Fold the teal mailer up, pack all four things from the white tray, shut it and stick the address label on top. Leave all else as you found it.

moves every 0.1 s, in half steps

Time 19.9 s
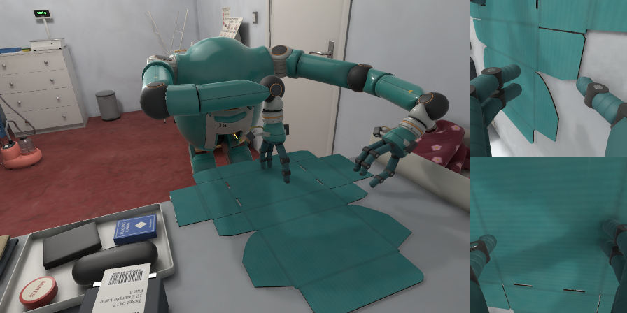C527 R525603433507598481466520592116t500433646i512566647m488566647e448548427 L582599411432570475565572524060t500539646i512462646m488462646e606555499

R498502506474500492500 L498514499
R497504508476500493500 L500512500
R498506506480500493500
R498508503488500496500 L494502498
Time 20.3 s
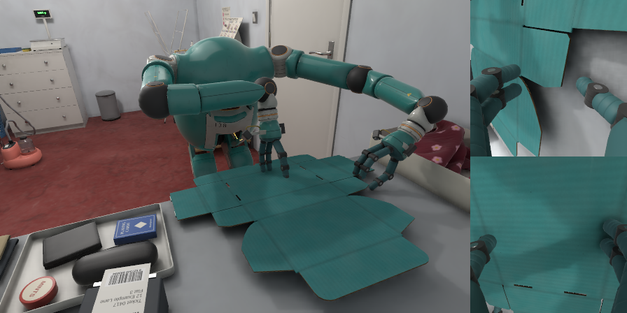C527 R525603434513593466468536587116t500433646i512566647m488566647e447547427 L582601411433570475565572524060t500539646i512462646m488462646e605556499

L483500493
L475500490
L474498489
L474500489
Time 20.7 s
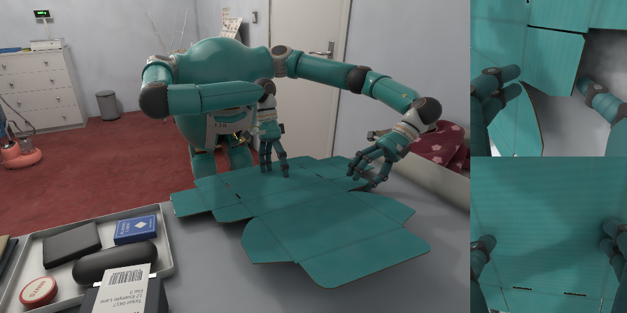C527 R525603434513593465468537587116t500433646i512566647m488566647e447547427 L577601409433570475565572524060t500539646i512462646m488462646e605556498

L474500492
R501506496506500502500 L480500493
R502508494517500507500 L491500496
R501508491526500511500
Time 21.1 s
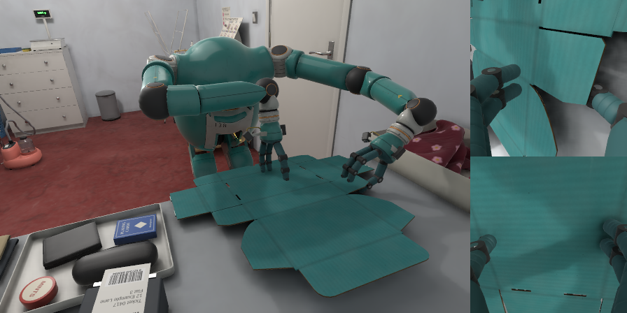C527 R525604433509596474467528590116t500433646i512566647m488566647e447548427 L574601408433570475565572524060t500539646i512462646m488462646e604556497

R504508491529500511500
R503512492530500509500
R502518494530500509500
R501522496528500510500 L500496500t500498499i500502500m500502500
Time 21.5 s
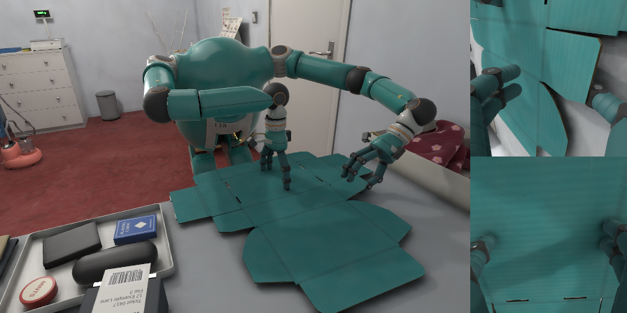C527 R525607432501600496465504594116t500433645i512566647m488566647e449550427 L573601408433570475565572524060t500539646i512462646m488462646e604556497

R501520498521500508500 L500490500501500496500t500492499i500506500m500506500
R500516500514500505500 L498486499503500492500t500487498i500510499m500510499
L493488495505500489500t500483497i500512498m500512498
R498518499 L490492493507500483500t500490498i500507499m500507499
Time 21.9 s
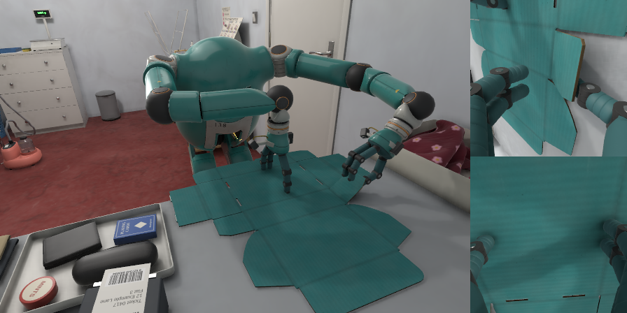C527 R525608432500600502466498594118t500431645i512566647m488566647e451552428 L572598408437575477570566526037t500526644i512473645m488473645e604554496

Rt500503501 L489492492508500479500t500494498i500504499m500504499
L487492494507500476500t500501500i500499500m500499500
Rt500504502 L486494492508500474500t500501500
L486494492510500475500t500492499i500507499m500507499
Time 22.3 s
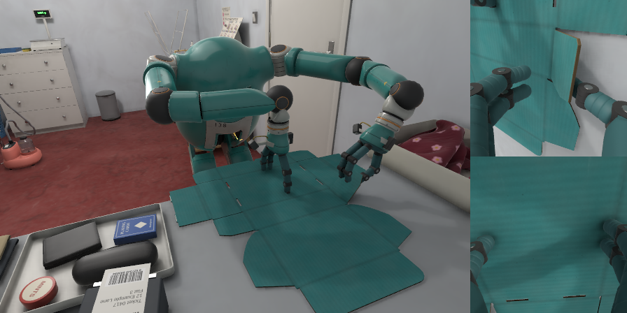C527 R526608432500600502466499594118t500431645i512566647m488566647e450552428 L570597407453586482581551530036t500526643i512473645m488473645e601548493

L487494494510500475500t500486497i500511498m500511498
Rt500505502 L489494492508500474500t500490498i500509499m500509499
L489496492510500475500t500492498i500506499m500506499
Rt500505502 L489496492510500475500t500499500i500501501m500501501
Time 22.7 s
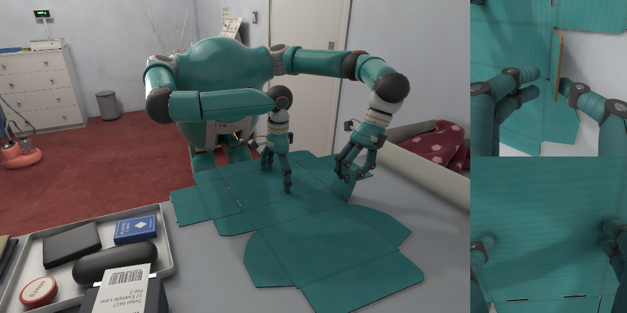C527 R526608432500600501466499594118t500431645i512566647m488566647e450552428 L567596406470595489589532533015t500515642i512483644m488483644e596542487

Rt500506502 L486496492510500475500t500497499i500502500m500502500
L486496492508500474500t500501500i500499500m500499500
L486498492508500474500t500498499i500501499m500501499
L486498492510500475500t500501500i500499500m500499500
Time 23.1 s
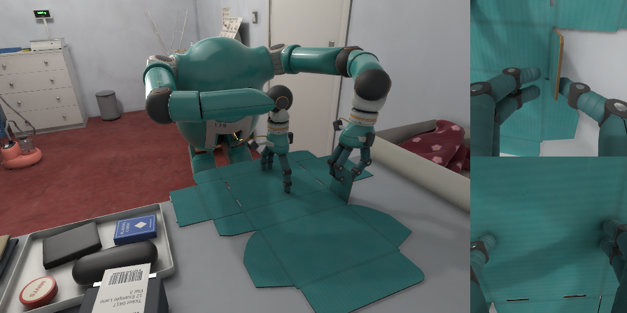C527 R526608432500600501466499594117t500431645i512566647m488566647e450552428 L564595405489599496593512534015t500516642i512484644m488484644e588538481

Rt500507502 L486500492510500475500t500497499i500501500m500501500
L492500494507500480500t500499500i500499501m500499501
L501500498t500497499i500501500m500501500
L507500500501500498500t500497499
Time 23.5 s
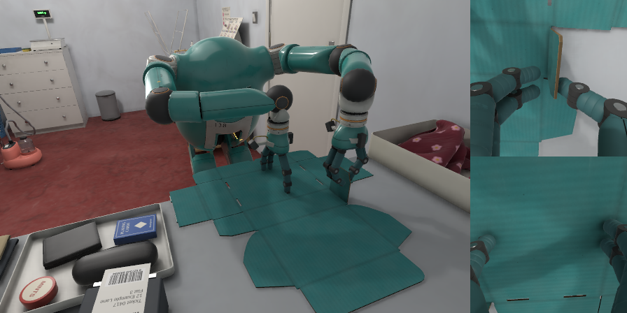C527 R526608432500600501466499594117t500432645i512566647m488566647e450552428 L564595404500600500594500535014t500515642i512484644m488484644e582536477

Rt500507501 Lt500491497i500508498m500508498
hold
L500502500t500492498i500507499m500507499
Rt500508502 Lt500494499i500505499m500505499
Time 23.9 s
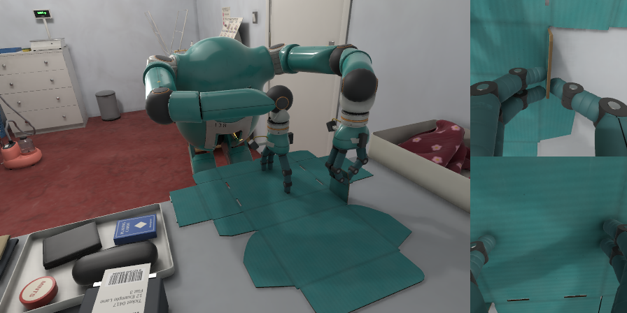C527 R526608431500600501466499594117t500432645i512566647m488566647e450552428 L564595404500600500594500535000t500508640i512490643m488490643e582536477

Lt500495499i500505499m500505499
Lt500494499i500505499m500506499
Lt500494498i500506499
Lt500493498m500506499
R498520503t500508503 L500500503
R496528502 L498494510t500494498i500505499
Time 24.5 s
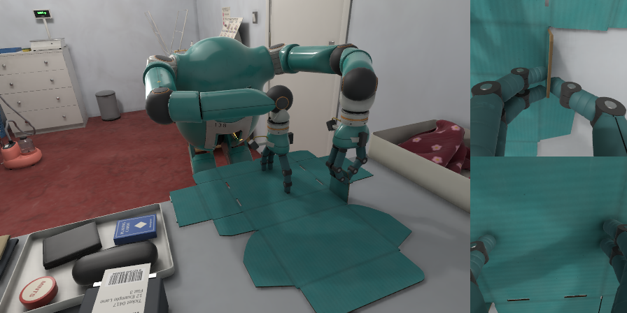C527 R526608431500600501466499594116t500432645i512566647m488566647e450552428 L564594405500600500594500535000t500507642i512491644m488491644e582536478

R496530502t500508503 L492488521
R496530502 L490484532t500494498
L486486537m500505499
L484488540
